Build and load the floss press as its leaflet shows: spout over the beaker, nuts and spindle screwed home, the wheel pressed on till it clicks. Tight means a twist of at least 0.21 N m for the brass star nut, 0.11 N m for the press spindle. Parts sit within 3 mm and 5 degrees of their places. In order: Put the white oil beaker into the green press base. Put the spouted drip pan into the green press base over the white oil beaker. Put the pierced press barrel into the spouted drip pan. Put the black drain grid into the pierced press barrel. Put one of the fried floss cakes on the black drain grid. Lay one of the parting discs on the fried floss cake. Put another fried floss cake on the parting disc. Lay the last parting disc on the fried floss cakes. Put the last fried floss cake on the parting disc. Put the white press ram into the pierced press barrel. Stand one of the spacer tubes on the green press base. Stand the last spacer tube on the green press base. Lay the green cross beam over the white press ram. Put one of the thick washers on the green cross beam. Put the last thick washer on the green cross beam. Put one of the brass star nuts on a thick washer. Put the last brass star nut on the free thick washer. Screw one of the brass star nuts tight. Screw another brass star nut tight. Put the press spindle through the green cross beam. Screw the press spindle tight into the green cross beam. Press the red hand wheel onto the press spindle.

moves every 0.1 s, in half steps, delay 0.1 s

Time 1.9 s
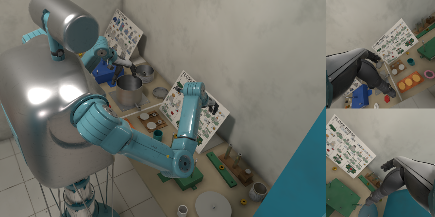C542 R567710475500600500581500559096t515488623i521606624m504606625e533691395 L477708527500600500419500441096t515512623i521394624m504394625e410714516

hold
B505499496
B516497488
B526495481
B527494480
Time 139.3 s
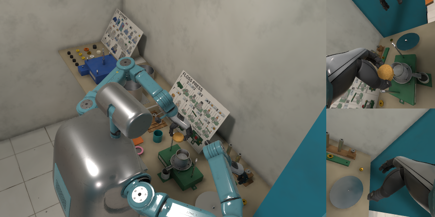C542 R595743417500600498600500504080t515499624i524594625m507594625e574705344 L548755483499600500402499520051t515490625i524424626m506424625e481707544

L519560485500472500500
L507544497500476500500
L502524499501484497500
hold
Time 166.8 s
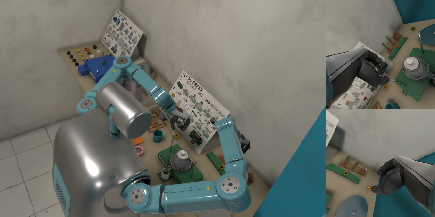C542 R605735447500600498595501531038t515520625i524573625m506573625e576686370 L548755497500600500402500482034t515478625i524429625m506429625e472706548

R531534602502478499500e506522587 L465452588500486500500
R532540600504478498500e505532583 L465458588501486502500
R533546597504478498500e504544586 L469464587501486502500
R531554593502480499500e497548585 L473476571500488500500e469498503
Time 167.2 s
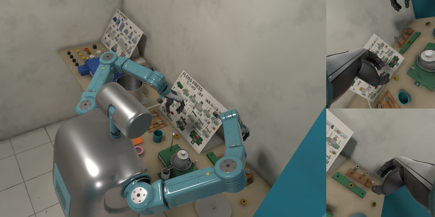C542 R613743472500600498588501547038t515520625i524573625m506573625e578691389 L540743518500600499404500471034t515478625i524429625m506429625e456705552

R529564588502480499500 L480494553500490500500e464500503
R527574580502480499500 L488504532500492500500
R524584568503478497500 L495502513
R518588549503478497500
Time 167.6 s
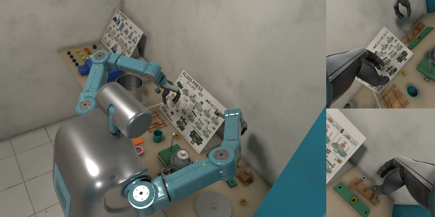C542 R619756491499600499580502559038t515520625i524573625m506573625e576703407 L536741530500600499407500464034t515478625i524429625m506429625e448705553

R512584532502480499500
R507566516502482499500
R503544507502484499500
R503522501502490499500
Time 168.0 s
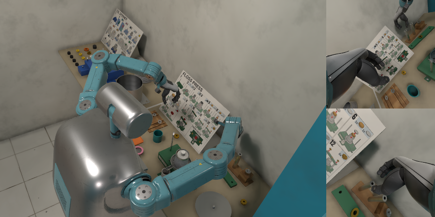C542 R621773498500600499571501571038t515520625i524573625m506573625e574717416 L536741530500600499407500463034t515478625i524429625m506429625e448705553

R500510500
hold
hold
hold
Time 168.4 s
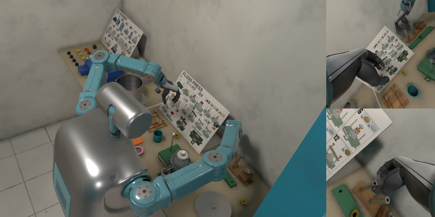C542 R621776499500600500567500574038t515520625i524573625m506573625e574719415 L536741530500600499407500463034t515478625i524429625m506429625e448705553

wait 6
R501508497
R501520493
R502536495
R499544498
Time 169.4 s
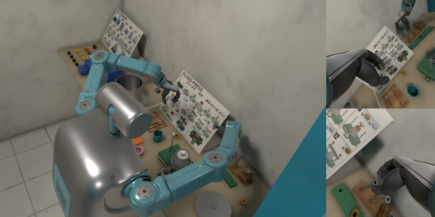C542 R622778498500600500567500574038t515520625i524573625m506573625e575720415 L536741530500600499407500463034t515478625i524429625m506429625e448705553

R498538501
R500522500
R500508500
R500502500
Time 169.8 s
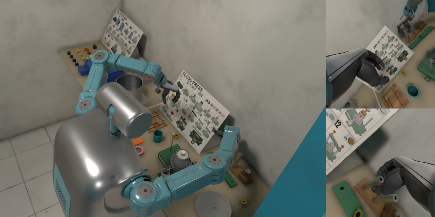C542 R622785498500600500567500574038t515520625i524573625m506573625e574724415 L536741530500600499407500463034t515478625i524429625m506429625e448705553

hold
hold
Rt500504500i500497500m500497500
Rt500506500i500495500m500495500
Rt500506500i500495500m500495500
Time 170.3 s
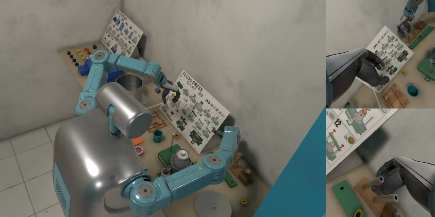C542 R622785498500600500567500574035t515522625i524572625m506572625e574724415 L536741530500600499407500463034t515478625i524429625m506429625e448705553

Rt500505500i500495500m500495500
Rt500505500i500495500m500495500
Rt500505500i500495500m500495500
Rt500505500i500495500m500495500
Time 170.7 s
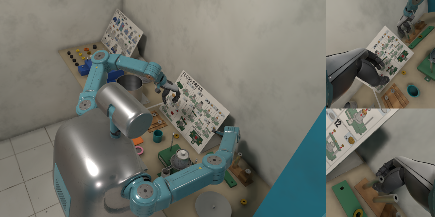C542 R622785498500600500567500574022t515529625i524565625m506565625e574724415 L536741530500600499407500463034t515478625i524429625m506429625e448705553

Rt500505500i500495500m500495500
Rt500500499i500495500m500498500
Rt500502499i500499499
Rt500511497i499497499m500496498
Rt501519495i499494498m500493497
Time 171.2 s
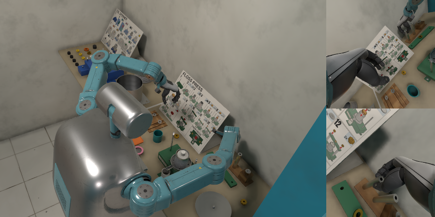C542 R622785498500600500567500574016t515530625i524561626m506562626e574724415 L536741530500600499407500463034t515478625i524429625m506429625e448705553

R500498500t501517495
R500488500i499493498m499492497
R500472500e502476499
R496446500500498500500i498492497m499491496
